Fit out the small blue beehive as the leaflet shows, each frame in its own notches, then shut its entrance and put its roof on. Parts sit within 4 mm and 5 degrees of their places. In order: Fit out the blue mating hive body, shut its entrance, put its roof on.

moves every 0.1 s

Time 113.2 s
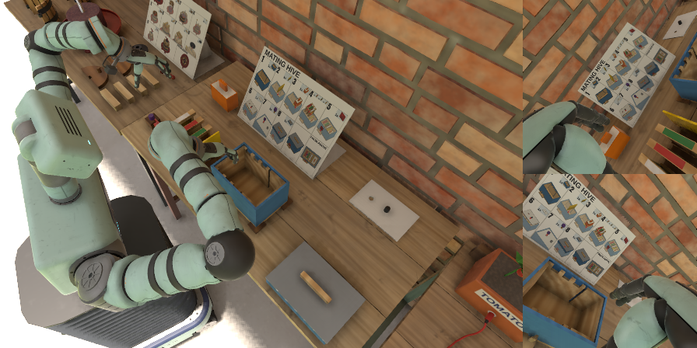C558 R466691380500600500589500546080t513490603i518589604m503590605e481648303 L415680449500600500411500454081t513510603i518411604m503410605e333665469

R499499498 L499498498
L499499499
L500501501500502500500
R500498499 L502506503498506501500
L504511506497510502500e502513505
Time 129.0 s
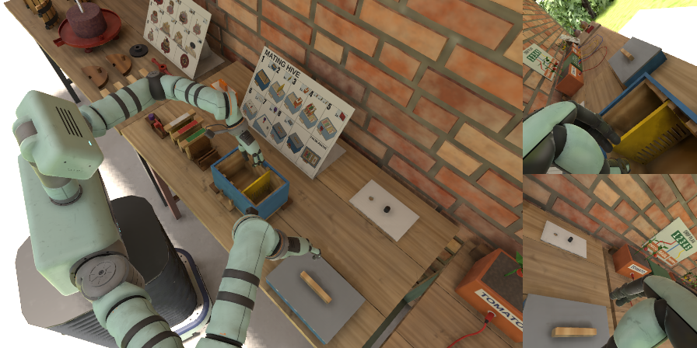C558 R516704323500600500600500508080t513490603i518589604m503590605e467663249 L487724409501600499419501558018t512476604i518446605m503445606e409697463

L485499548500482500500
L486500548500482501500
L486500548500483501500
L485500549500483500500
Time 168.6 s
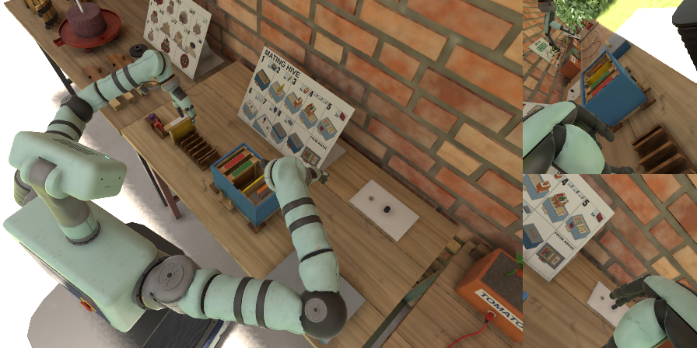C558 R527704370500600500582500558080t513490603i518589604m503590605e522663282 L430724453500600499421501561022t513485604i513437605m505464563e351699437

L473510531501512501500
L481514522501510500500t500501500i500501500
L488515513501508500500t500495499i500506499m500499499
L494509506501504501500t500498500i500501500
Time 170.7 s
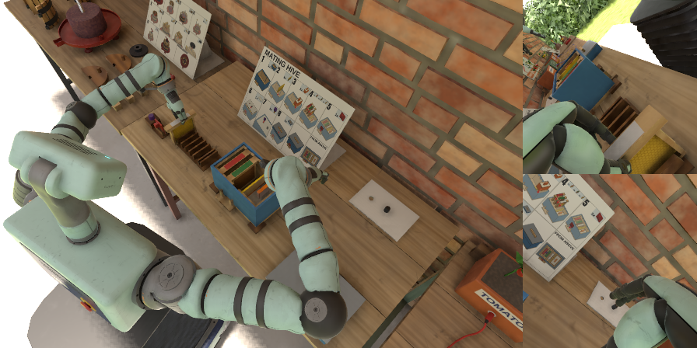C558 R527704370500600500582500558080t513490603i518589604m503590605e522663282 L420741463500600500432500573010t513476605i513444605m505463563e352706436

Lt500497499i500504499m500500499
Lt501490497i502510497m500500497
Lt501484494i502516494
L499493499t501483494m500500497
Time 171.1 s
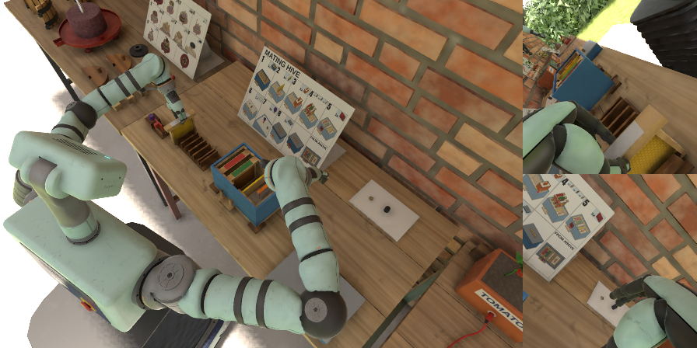C558 R527704370500600500582500558080t513490603i518589604m503590605e522663282 L420740463500600500432500573008t513475604i513446605m505463560e352706436

L499484499t501483494i502516494m500500497
L500477498
L501474497m500500497
L506473492
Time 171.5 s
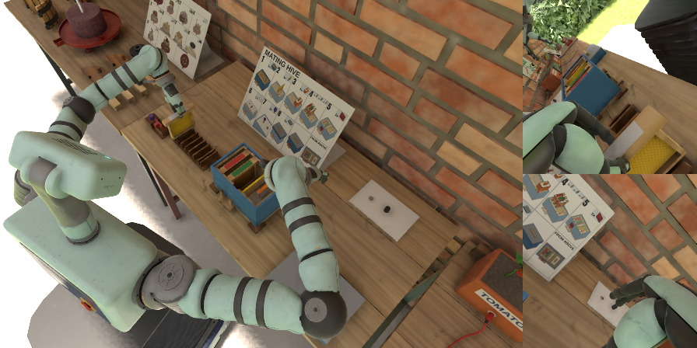C558 R527704370500600500582500558080t513490603i518589604m503590605e522663282 L421731462500600500432500573008t513475604i513446605m505463557e352701437

L514473484
L522474477m500500498
L528475471
L531476467
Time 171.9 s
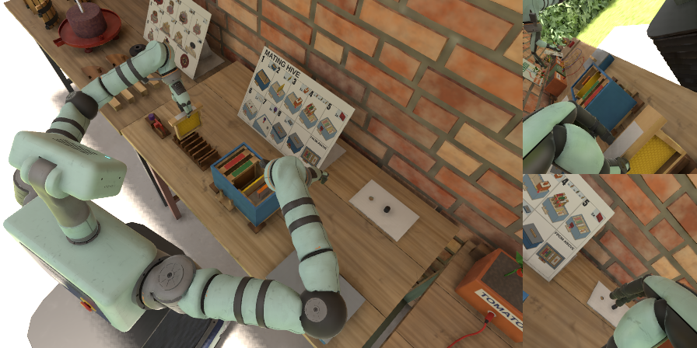C558 R527704370500600500582500558080t513490603i518589604m503590605e522663282 L432720452500600500432500573008t513475604i513446605m505463554e357696437

L533478465m500499498
L533479465
L532479466
L532479466
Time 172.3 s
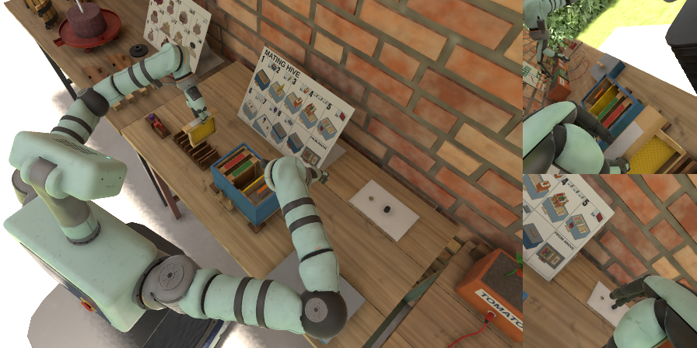C558 R527704370500600500582500558080t513490603i518589604m503590605e522663282 L448711437499600500432500573008t513475604i513446605m505462553e367691436

L532479466
L532480466
L532482466
L533485465
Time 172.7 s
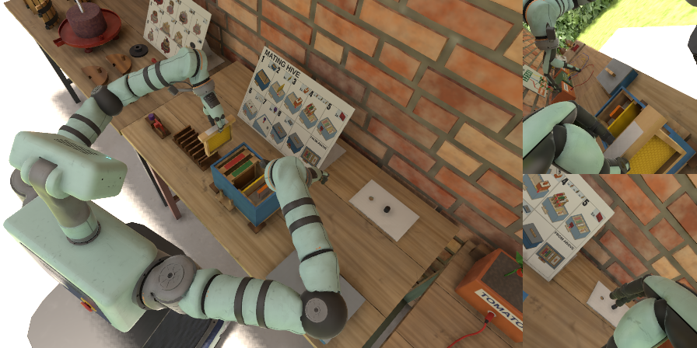C558 R527704370500600500582500558080t513490603i518589604m503590605e522663282 L463703422499600500432500573008t513475604i513446605m505462553e381686433

L534487464
L534491464
L534496464
L531504467
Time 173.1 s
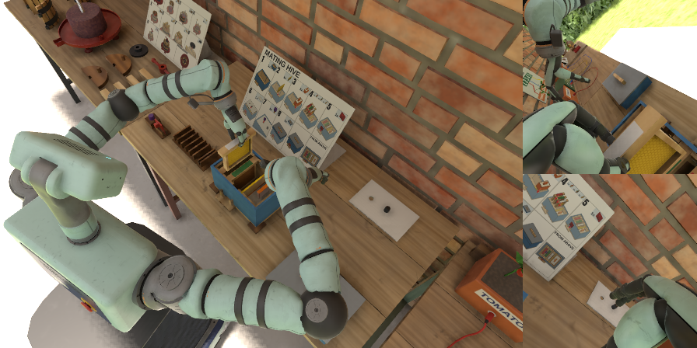C558 R527704370500600500582500558080t513490603i518589604m503590605e522663282 L480701406499600500432500574008t513475604i513446605m505462553e396682424

L527515472
L518524481
L506531492
L499534499
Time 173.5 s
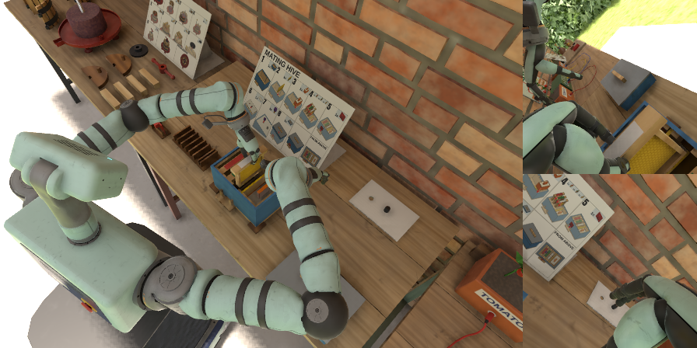C558 R527704370500600500582500558080t513490603i518589604m503590605e522663282 L487713399499600500432500573008t513475604i513446605m505462553e403687420

L498534500
L498532500
L498529499
L499520499
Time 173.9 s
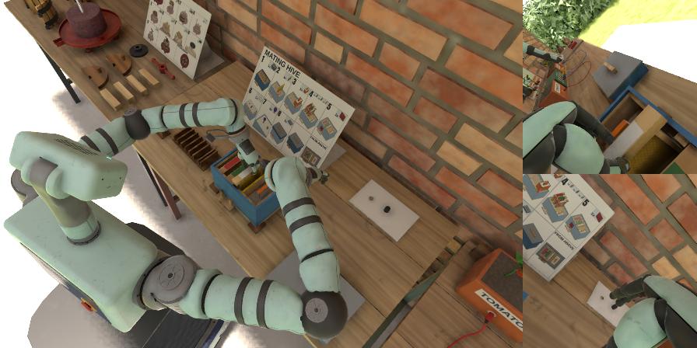C558 R527704370500600500582500558080t513490603i518589604m503590605e522663282 L486727399500600500432500573008t513475604i513446605m505462553e402697420

L498507500
L498500500
hold
hold
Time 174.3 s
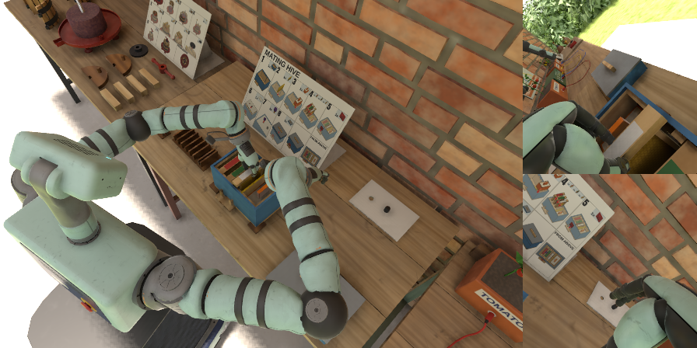C558 R527704370500600500582500558080t513490603i518589604m503590605e522663282 L486728399500600500432500573008t513475604i513446605m505462553e402699420

L498499500500500499500
L498501501499500498500
L498503501499500498500
L498504501
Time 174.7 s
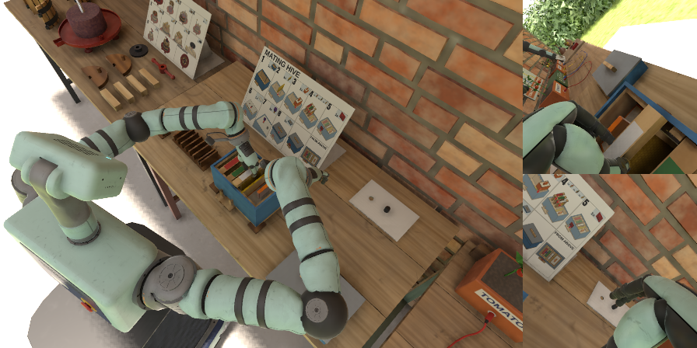C558 R527704370500600500582500558080t513490603i518589604m503590605e522663282 L486730400502600499432502573008t513475604i513446605m505462553e401700420

L498504501
L499504500
L499503499
L498503499
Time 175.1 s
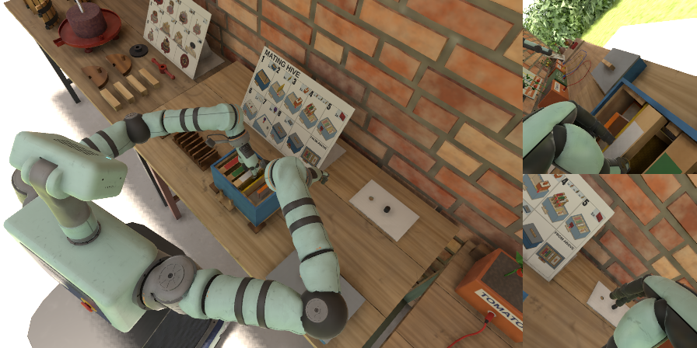C558 R527704370500600500582500558080t513490603i518589604m503590605e522663282 L487732400502600499432502573008t513475604i513446605m505462553e400702420

L498504499
L499504500
L499504500
L498503499
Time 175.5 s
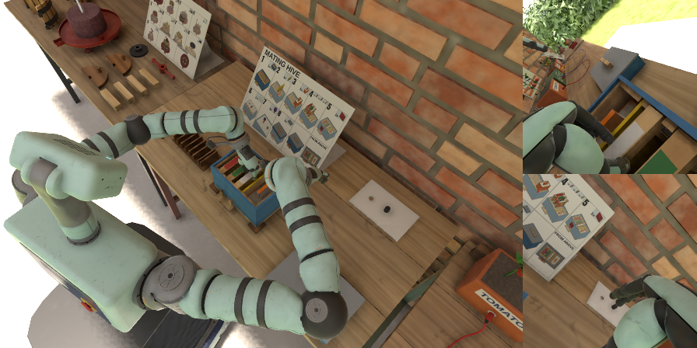C558 R527704370500600500582500558080t513490603i518589604m503590605e522663282 L487735400502600499432502573008t513475604i513446605m505462553e400703420

L498503499
L499504500
L499503500
hold
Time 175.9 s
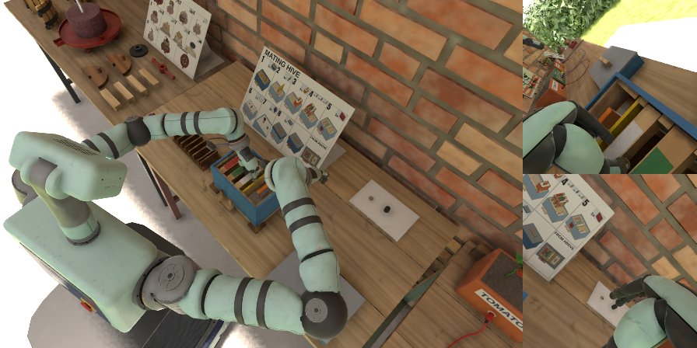C558 R527704370500600500582500558080t513490603i518589604m503590605e522663282 L487736400502600499432502573008t513475604i513446605m505462553e400704420

L499498500
hold
L498499499
hold
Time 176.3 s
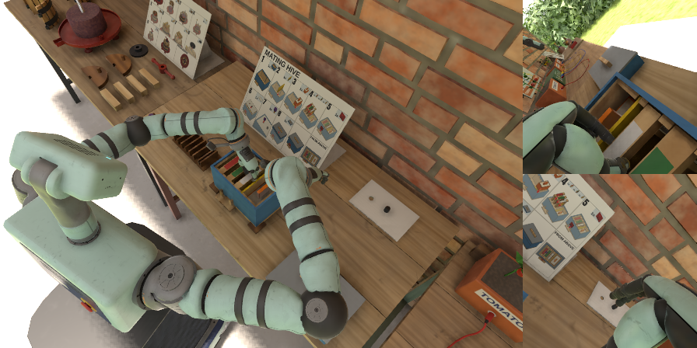C558 R527704370500600500582500558080t513490603i518589604m503590605e522663282 L487736400502600499432502573008t513475604i513446605m505462553e400704420

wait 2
Lt501486496i502514496
Lt500494499i501506499
Lt500501500i500499500
Lt500501500
Lt500501500i500499500
hold
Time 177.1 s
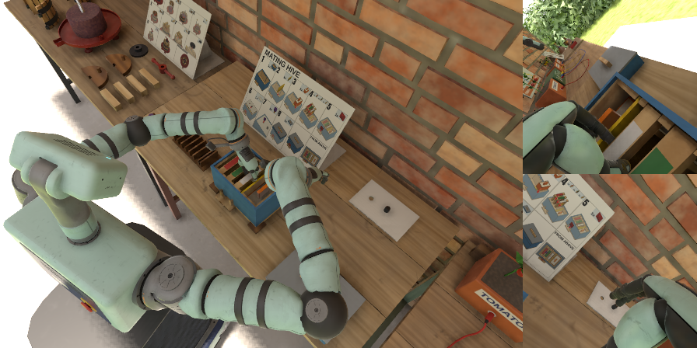C558 R527704370500600500582500558080t513490603i518589604m503590605e522663282 L486736400502600499432502573011t512477604i513444605m505462553e400704420

L499498500
L498490500i500499500
L498480500
L495475502500500499500
